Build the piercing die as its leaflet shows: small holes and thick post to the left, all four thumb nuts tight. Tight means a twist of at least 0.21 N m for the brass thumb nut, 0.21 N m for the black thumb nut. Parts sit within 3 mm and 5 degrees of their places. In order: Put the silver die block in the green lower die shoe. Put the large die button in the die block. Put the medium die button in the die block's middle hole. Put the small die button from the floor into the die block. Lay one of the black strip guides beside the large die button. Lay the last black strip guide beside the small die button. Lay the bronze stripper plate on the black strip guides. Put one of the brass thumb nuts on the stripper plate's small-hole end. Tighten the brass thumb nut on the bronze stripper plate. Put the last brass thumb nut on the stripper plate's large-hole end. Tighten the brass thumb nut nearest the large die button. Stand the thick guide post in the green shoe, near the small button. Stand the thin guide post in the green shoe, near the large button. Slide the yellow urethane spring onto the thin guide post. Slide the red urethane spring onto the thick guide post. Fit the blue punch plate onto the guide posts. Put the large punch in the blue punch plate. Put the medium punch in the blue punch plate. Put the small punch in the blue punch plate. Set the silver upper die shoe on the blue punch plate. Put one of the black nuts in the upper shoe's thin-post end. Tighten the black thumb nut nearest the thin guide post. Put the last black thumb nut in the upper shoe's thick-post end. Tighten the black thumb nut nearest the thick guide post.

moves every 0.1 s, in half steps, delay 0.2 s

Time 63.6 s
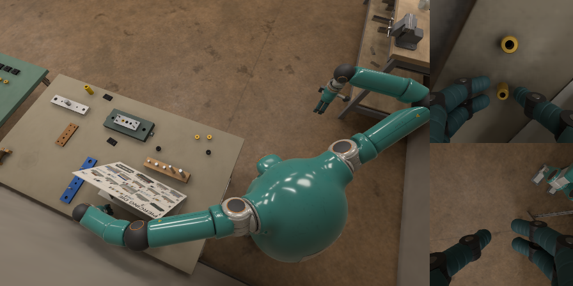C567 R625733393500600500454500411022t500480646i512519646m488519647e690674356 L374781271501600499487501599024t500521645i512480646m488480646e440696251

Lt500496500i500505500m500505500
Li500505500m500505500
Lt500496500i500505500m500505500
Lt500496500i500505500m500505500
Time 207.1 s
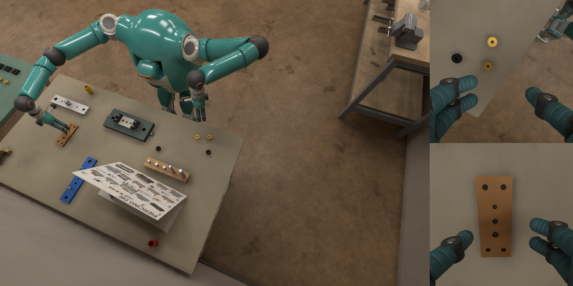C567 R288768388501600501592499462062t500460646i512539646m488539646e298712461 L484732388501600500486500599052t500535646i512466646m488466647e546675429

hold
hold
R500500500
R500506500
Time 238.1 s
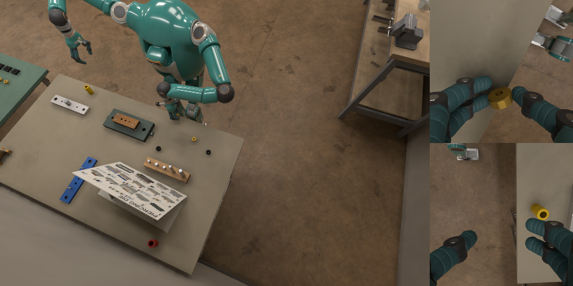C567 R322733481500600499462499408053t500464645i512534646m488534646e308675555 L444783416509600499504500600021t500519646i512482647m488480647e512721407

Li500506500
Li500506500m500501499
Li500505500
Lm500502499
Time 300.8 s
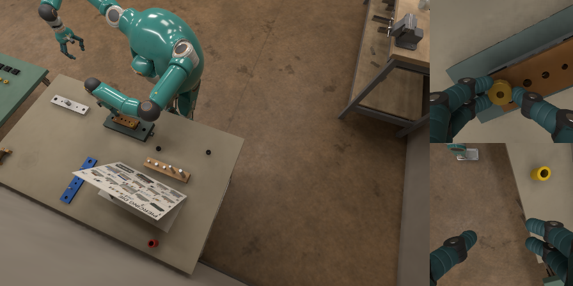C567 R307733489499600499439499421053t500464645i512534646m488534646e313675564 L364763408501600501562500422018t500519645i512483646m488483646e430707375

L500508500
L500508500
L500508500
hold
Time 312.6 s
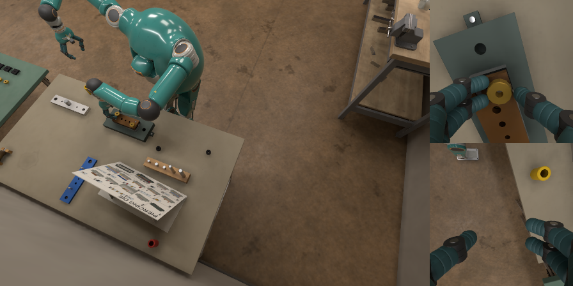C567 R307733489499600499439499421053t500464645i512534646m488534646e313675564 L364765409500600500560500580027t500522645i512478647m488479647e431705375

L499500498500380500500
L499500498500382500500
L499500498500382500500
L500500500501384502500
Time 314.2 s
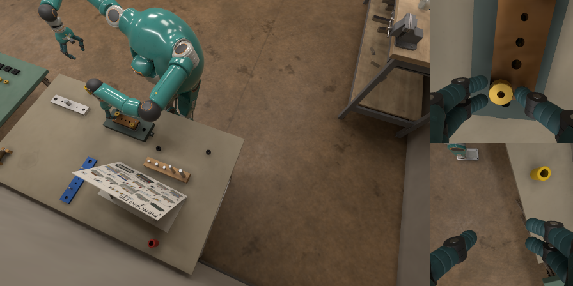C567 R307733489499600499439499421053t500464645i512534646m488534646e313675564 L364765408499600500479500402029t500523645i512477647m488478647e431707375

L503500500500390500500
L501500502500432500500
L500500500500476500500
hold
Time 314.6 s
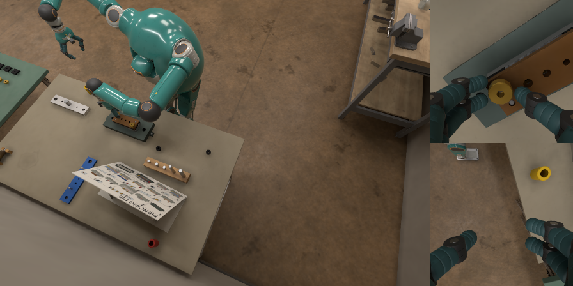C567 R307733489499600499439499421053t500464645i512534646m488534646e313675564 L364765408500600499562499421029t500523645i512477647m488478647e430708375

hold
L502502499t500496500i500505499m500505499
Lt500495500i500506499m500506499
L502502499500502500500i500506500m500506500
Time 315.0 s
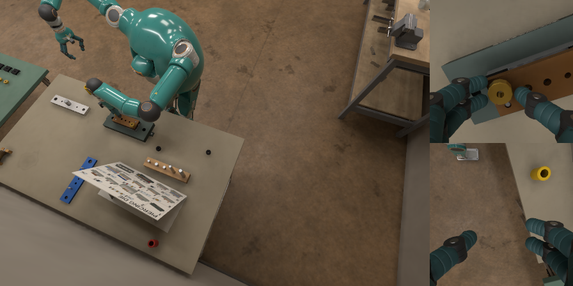C567 R307733489499600499439499421053t500464645i512534646m488534646e313675564 L364765408500600499570499428029t500523645i512477647m488478647e430708375

L500500500500510500500t500495500i500505500m500505500
L499500498500552500500t500499500i500501500m500501500
L499502498500594500500t500494498i500504498m500504498
L499502498500614500500t500489495i500508496m500508496
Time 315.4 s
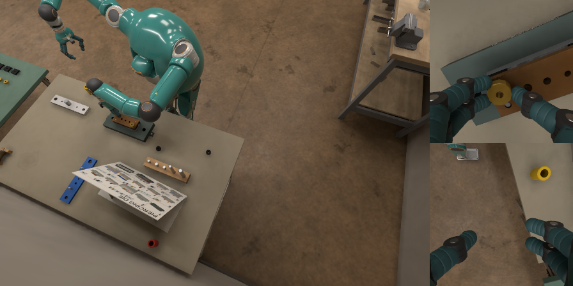C567 R307733489499600499439499421053t500464645i512534646m488534646e313675564 L364765408500600499563499423020t500519646i512482647m488482647e431708375

L499500498500618500500t500485494i500511496m500511496
L498500501500618500500t500486494
L498498501498618501500m500511497
L498498501498618501500i500510497
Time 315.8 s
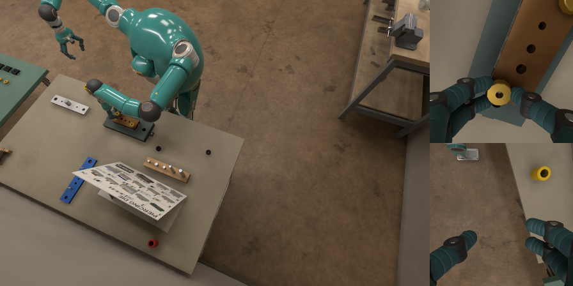C567 R307733489499600499439499421053t500464645i512534646m488534646e313675564 L364766408499600500483500401017t500517645i512483646m488483646e431708375

L498500501497618500500
L500500503497618500500m500511496
L500500503500618500500
L501500502500618500500
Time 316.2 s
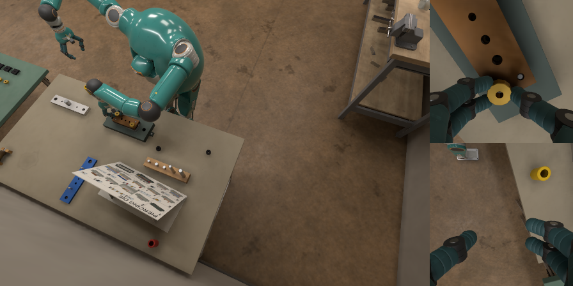C567 R307733489499600499439499421053t500464645i512534646m488534646e313675564 L364766408499600500413499451017t500517645i512483646m488483646e431707375

L501500502498620501500
L501500502498620501500
L501500502500618500500
L501500502500618500500
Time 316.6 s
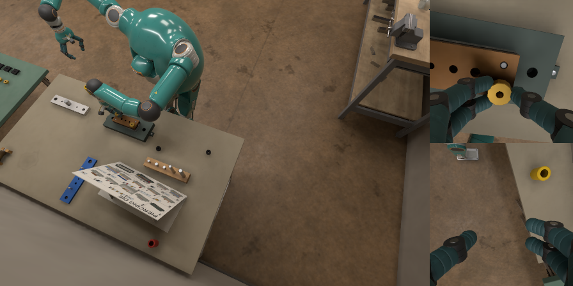C567 R307733489499600499439499421053t500464645i512534646m488534646e313675564 L364766408499600500407499538017t500517645i512483646m488483646e431707375

L501500502500618500500
L503500500498618501500
L503500500498618501500
L503500500500618500500
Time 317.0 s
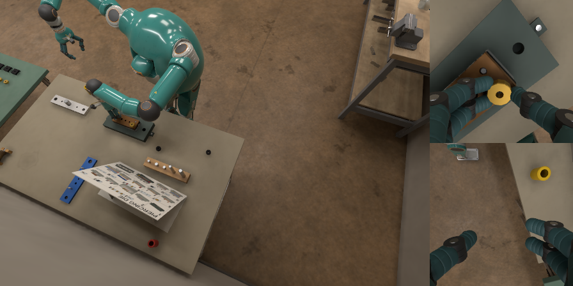C567 R307733489499600499439499421053t500464645i512534646m488534646e313675564 L364766409500600501471499596017t500517645i512483646m488483646e430706375

L503500500499618498500
L502500499500618500500
L502500499500618500500
L502500499500618500500
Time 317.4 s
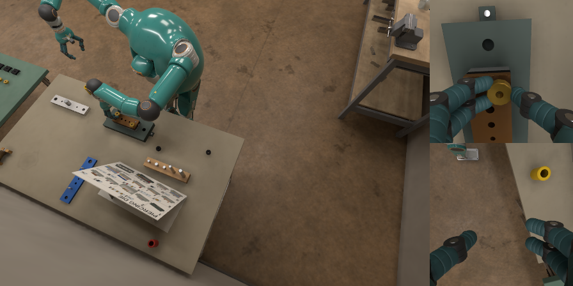C567 R307733489499600499439499421053t500464645i512534646m488534646e313675564 L364766409501600500557500582017t500517645i512483646m488483646e430706375

L502500499498620501500
L502500499498618501500
L502500499499608498500
L500500500499568498500
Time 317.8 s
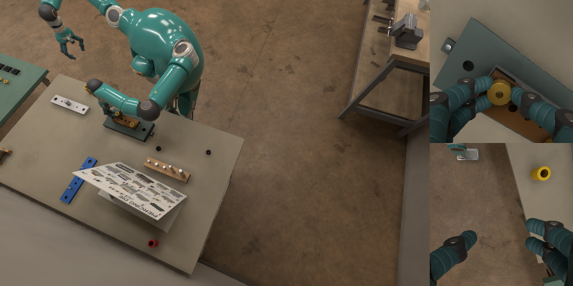C567 R307733489499600499439499421053t500464645i512534646m488534646e313675564 L365766408500600499600500507017t500517645i512483646m488483646e431706375

L500500500500526500500
hold
hold
L500498500t500490496i500508497m500508497
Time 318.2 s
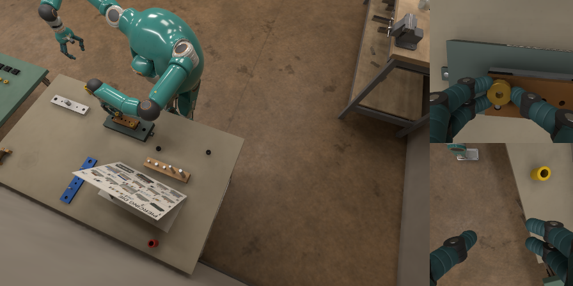C567 R307733489499600499439499421053t500464645i512534646m488534646e313675564 L365766408500600499594499466017t500517645i512483646m488483646e431705375

L498498501502490499500t500497499i500503499m500503499
L498498501502448499500t500501500i500499500m500499500
L498498501502406499500t500502500i500498500m500498500
L500498500500386500500t500503500i500496500m500497500e502494499
L500498500500382500500m500497500
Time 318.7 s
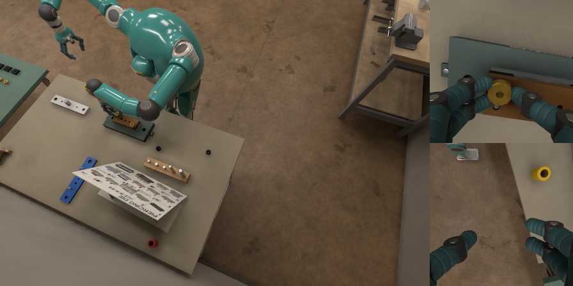C567 R307733489499600499439499421053t500464645i512534646m488534646e313675564 L364766408501600500598499482019t500519645i512483646m488482646e430705375

L500500500501382502500
L498502501501382502500i500498500
L498500501500382500500t500501500m500499500
L498500501502382499500t500502500m500499500
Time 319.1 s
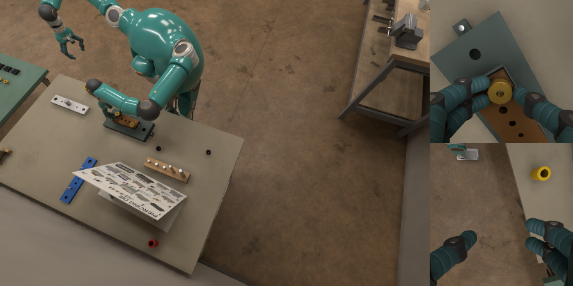C567 R307733489499600499439499421053t500464645i512534646m488534646e313675564 L364765408501600501583499555025t500521645i512479646m488479646e431705375

L500500500502382499500
L500500500500384500500
L500500500500382500500
L500500500500382500500
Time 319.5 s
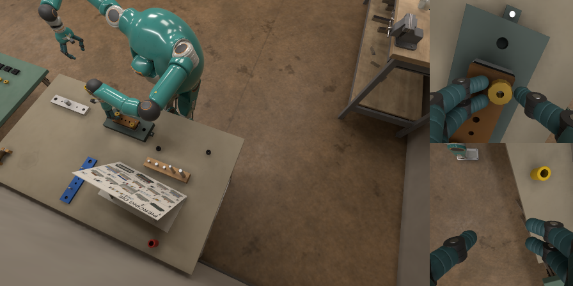C567 R307733489499600499439499421053t500464645i512534646m488534646e313675564 L364765409500600501498499600028t500523645i512478646m488478646e431706375

L499500498500382500500
L497500500500382500500
L499500498501382502500
L502500499501382502500
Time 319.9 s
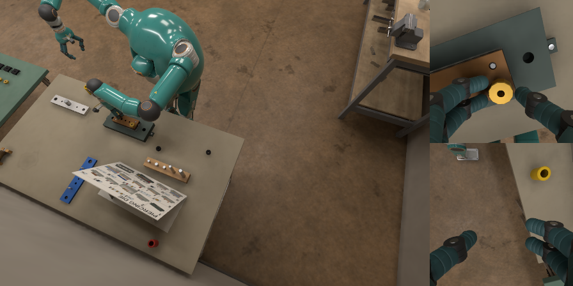C567 R307733489499600499439499421053t500464645i512534646m488534646e313675564 L364765408499600500421499561028t500523645i512478646m488478646e431706375

L502500499502382499500e500496500
L499500498502382499500
L499500498500382500500
L502502499500382500500
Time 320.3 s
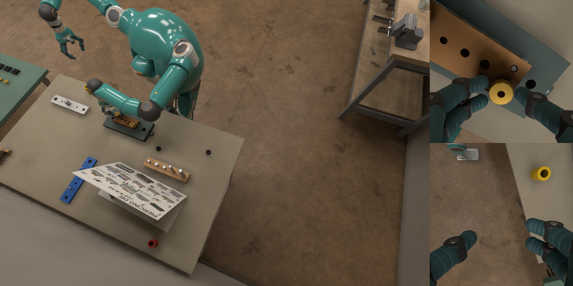C567 R307733489499600499439499421053t500464645i512534646m488534646e313675564 L364765408499600500403499476028t500523645i512478646m488478646e431706375

L502500499500382500500
L500500500502382499500
L500500500503382500500
L501500502501382502500
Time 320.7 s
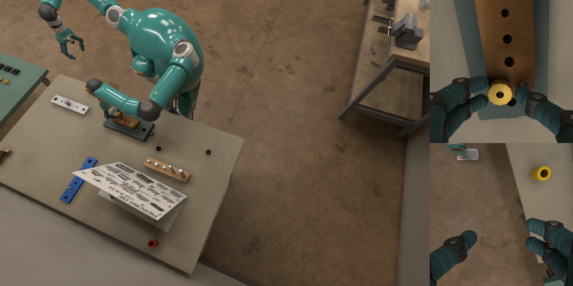C567 R307733489499600499439499421053t500464645i512534646m488534646e313675564 L364765408500600499457499410028t500523645i512478646m488478646e430707375

L503500500500382500500
L501500502502390499500
L500500500500432500500
L500500500500476500500
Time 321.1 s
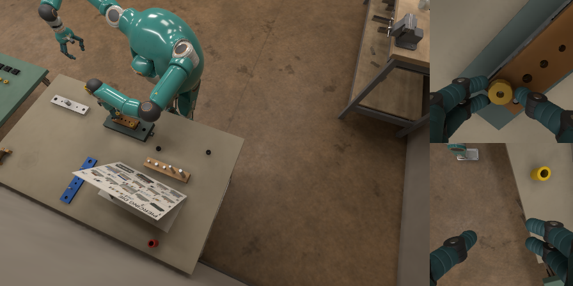C567 R307733489499600499439499421053t500464645i512534646m488534646e313675564 L364765408500600499534499406028t500523645i512478646m488478646e431708375

hold
L500500500500500500500
hold
Lt500496500i500504500m500504500
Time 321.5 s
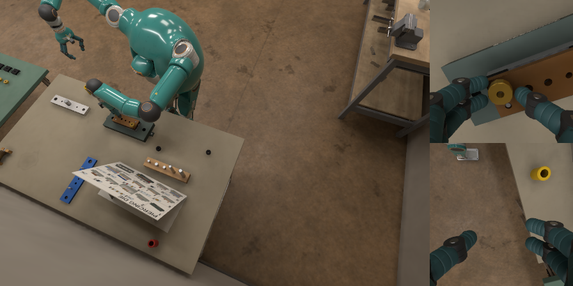C567 R307733489499600499439499421053t500464645i512534646m488534646e313675564 L364765408501600499569499428028t500523645i512478646m488478646e430708375

L502500499m500505500
L502500499500502500500t500496500i500505500
Lt500496500i500505500m500505500
L502500499500510500500t500496500i500502500m500499500
L500500497500550500500t500498499m500502499
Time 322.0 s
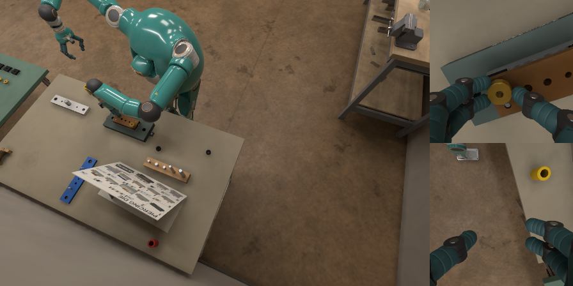C567 R307733489499600499439499421053t500464645i512534646m488534646e313675564 L364765408500600499569499427022t500520645i512481647m488481647e431708375

L499500498500594500500t500493498i500506498m500507498
L497500500499614498500t500488495i500511496m500512496
L497500500497618500500t500487494i500512495m500513495
L500500500498618501500t500486495i500512496m500513496
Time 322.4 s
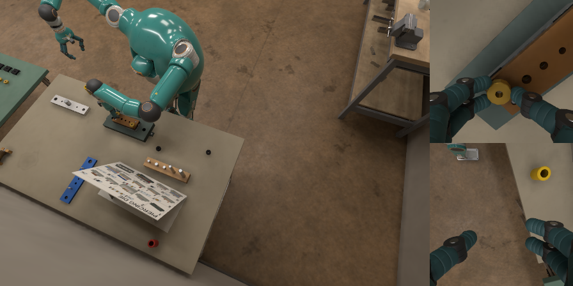C567 R307733489499600499439499421053t500464645i512534646m488534646e313675564 L364765408500600500527499404018t500518645i512482647m488482647e431708375

L500500500500616500500t500486495
L498500501500616500500m500512496
L498500501500618500500t500486494
L500500500498620501500
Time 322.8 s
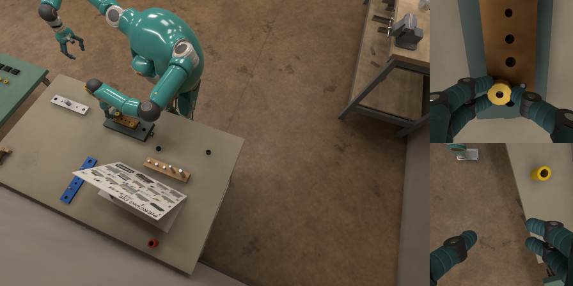C567 R307733489499600499439499421053t500464645i512534646m488534646e313675564 L364766408500600499443499418017t500517645i512484646m488483646e431707375

L500500500498618501500
L501500502498618501500
L501500502499618498500
L501500502499618498500
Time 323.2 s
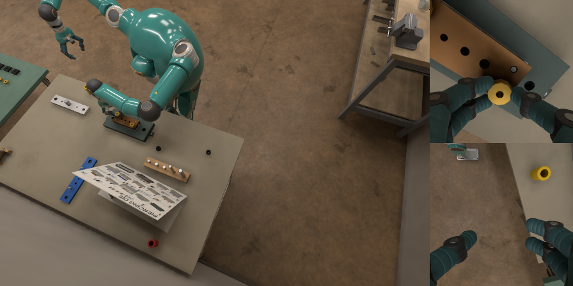C567 R307733489499600499439499421053t500464645i512534646m488534646e313675564 L364766408499600500400499494017t500517645i512484646m488483646e431707375

L501500502500618500500
L501500502498618501500
L503500500498618501500
L503500500500618500500
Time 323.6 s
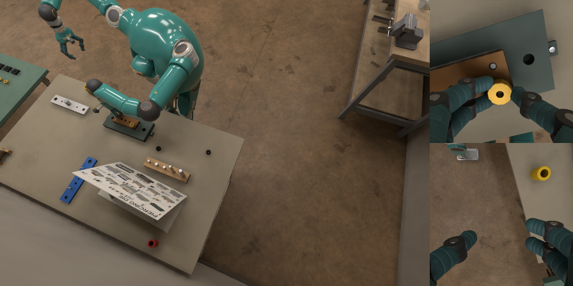C567 R307733489499600499439499421053t500464645i512534646m488534646e313675564 L364766409500600500433499574017t500518645i512484646m488484646e430706375

L503500500500618500500
L503500500500618500500
L502500499500618500500
L502500499500618500500
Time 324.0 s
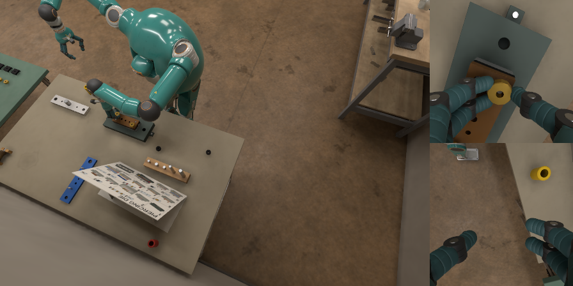C567 R307733489499600499439499421053t500464645i512534646m488534646e313675564 L364766409500600501515499599017t500517645i512484646m488484646e431706375

L502500499500618500500
L502500499498618501500
L502500499498618501500
L500500497499618498500
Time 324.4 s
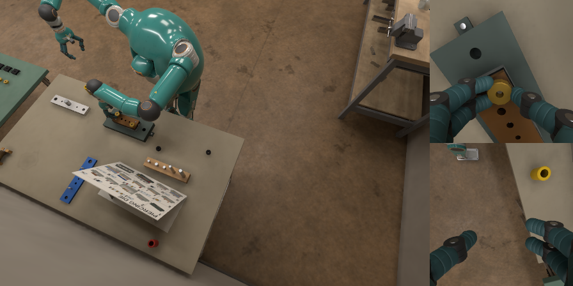C567 R307733489499600499439499421053t500464645i512534646m488534646e313675564 L364766408501600501586499550017t500517645i512484646m488484646e431706375

L500500497499610498500
L502500499500568500500
hold
hold
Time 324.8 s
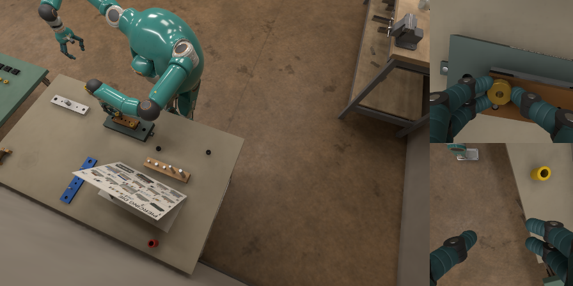C567 R307733489499600499439499421053t500464645i512534646m488534646e313675564 L365766408501600500597499477017t500517645i512484646m488483646e430706375

L500500500500500500500
hold
Lt500490496i500509497m500509497
Lt500496499i500503499m500503499
L500500500498490501500t500501500i500499500m500499500
L500500500498450501500t500502500i500498500m500498500e500492500
L500500500500410500500t500503500i500497500m500497500
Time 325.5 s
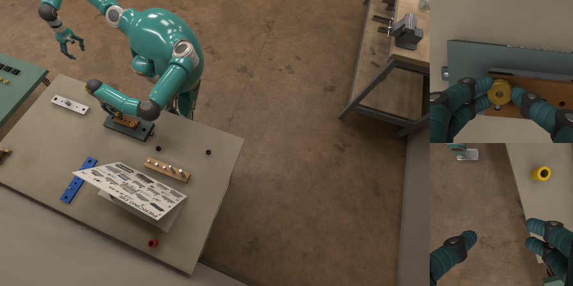C567 R307733489499600499439499421053t500464645i512534646m488534646e313675564 L364766408501600500594499467017t500518645i512483646m488483646e431706375

L500500500502390499500t500503500i500496500m500497500
L500500500502386499500
L498500501500386500500
L498500501500386500500t500501500m500499500
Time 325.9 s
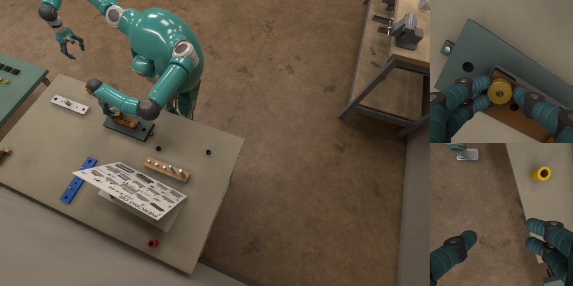C567 R307733489499600499439499421053t500464645i512534646m488534646e313675564 L365766408501600500597499524024t500521645i512480647m488480647e431705375

L498500501501386502500t500501500i500499500m500499500
L498500501501386502500t500501500
L500500500500386500500t500501500
L500500500500386500500
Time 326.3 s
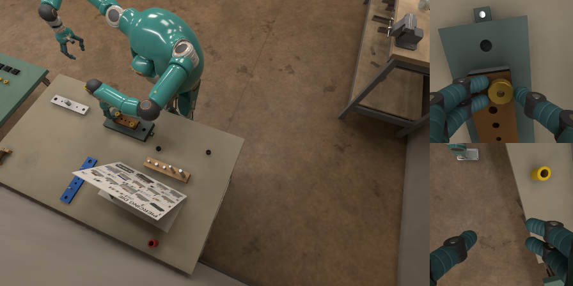C567 R307733489499600499439499421053t500464645i512534646m488534646e313675564 L364766408500600500545499589027t500522645i512478647m488478647e431705375

L498500501500386500500
L498500501503386500500
L499500498503386500500
L500500497500386500500
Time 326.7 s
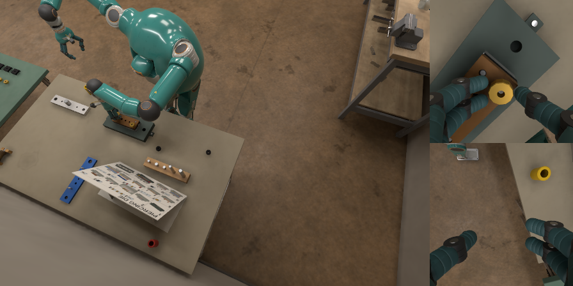C567 R307733489499600499439499421053t500464645i512534646m488534646e313675564 L364766408500600500461500592028t500523645i512478647m488478647e431706375

L499500498500386500500
L500500500500388500500e500496500
L500500500502386499500
L500500500502386499500
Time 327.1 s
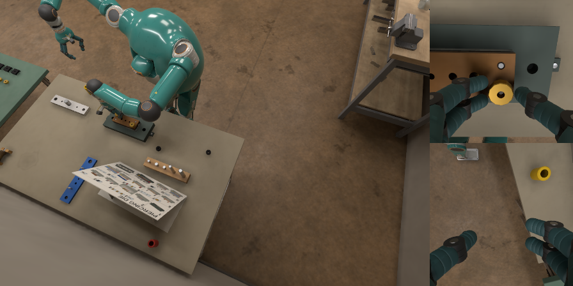C567 R307733489499600499439499421053t500464645i512534646m488534646e313675564 L364766408499600500405499531028t500523645i512478647m488478647e431707375

L502500499500386500500
L500500497500386500500
L500500497500386500500
L502500499500386500500
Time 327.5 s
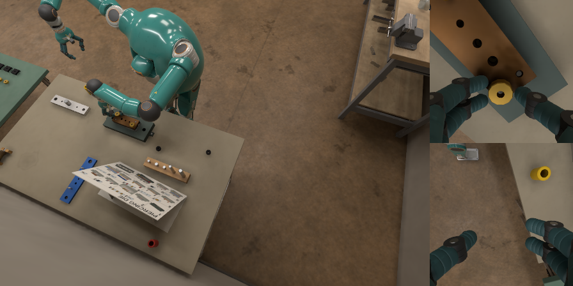C567 R307733489499600499439499421053t500464645i512534646m488534646e313675564 L364766408500600500410500457028t500523645i512478647m488478647e431707375

L501500502500388500500
L501500502503388500500
L500500500503386500500
L502500499500394500500
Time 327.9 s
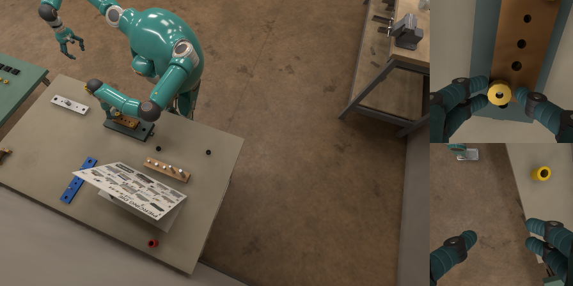C567 R307733489499600499439499421053t500464645i512534646m488534646e313675564 L364766408500600499474499404028t500523645i512478647m488478647e431707375

L500500500500434500500
L500500500500478500500
L500500500500496500500
hold
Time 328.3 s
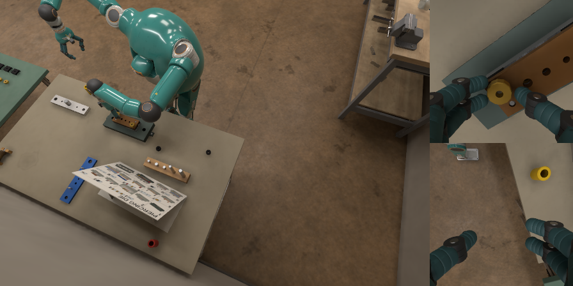C567 R307733489499600499439499421053t500464645i512534646m488534646e313675564 L364766408500600499552499415028t500523645i512478647m488478647e431708375

hold
Lt500496500i500505500m500505500
L503500500500502500500t500495500
Li500505500m500505500
L500502500500510500500t500495500i500505500m500501500
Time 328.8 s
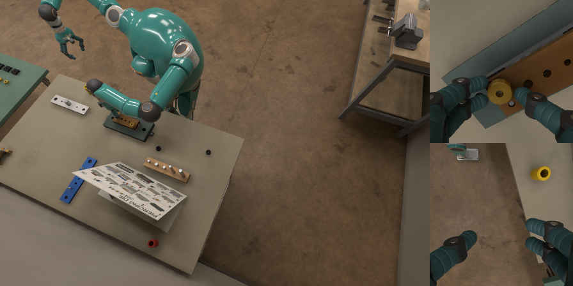C567 R307733489499600499439499421053t500464645i512534646m488534646e313675564 L364766408500600499554499416027t500523645i512478647m488478647e431708375

L499502498500550500500t500500501i500506500
L499500498500592500500t500495498i500504498m500505498
L499500498499612498500t500485493i500511495m500513495
L497502500497614500500t500478489i500516493m500518493
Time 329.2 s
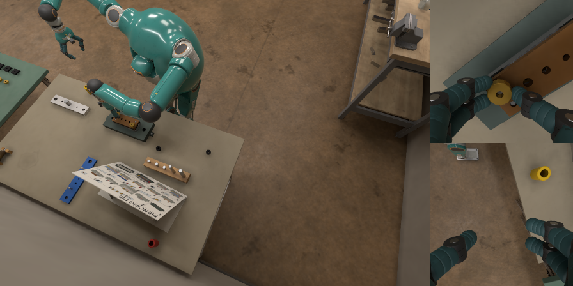C567 R307733489499600499439499421053t500464645i512534646m488534646e313675564 L364766408500600499539499408020t500519646i512483647m488481647e431708375

L498500501498616501500t500477488i500518492m500520492
L498498501500616500500t500475488i500520492m500521492
L498498501500616500500t500474487i500520491m500521491
L500498503498616501500
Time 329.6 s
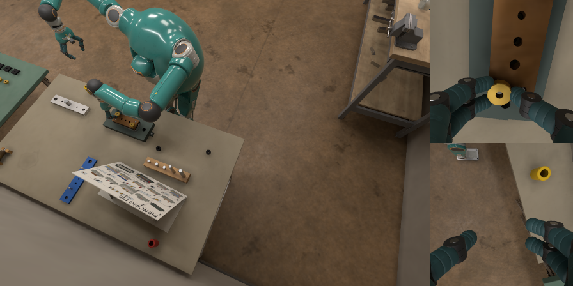C567 R307733489499600499439499421053t500464645i512534646m488534646e313675564 L364766408499600499456499410016t500517645i512484646m488483646e431708375

L500498503498616501500
L500498503500616500500
L501498504500616500500
L502498503498612501500
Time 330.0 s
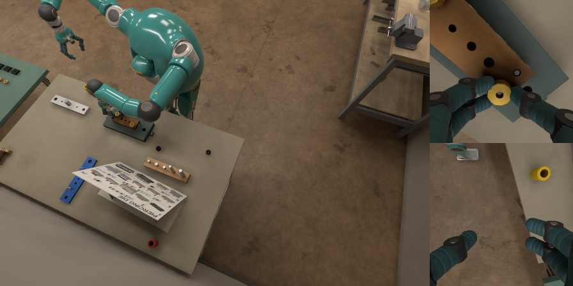C567 R307733489499600499439499421053t500464645i512534646m488534646e313675564 L364766408499600500403499477016t500517645i512485646m488483646e431707375

L502498503498588501500
L501498502500562500500
L501498502500550500500
L501498502500548500500
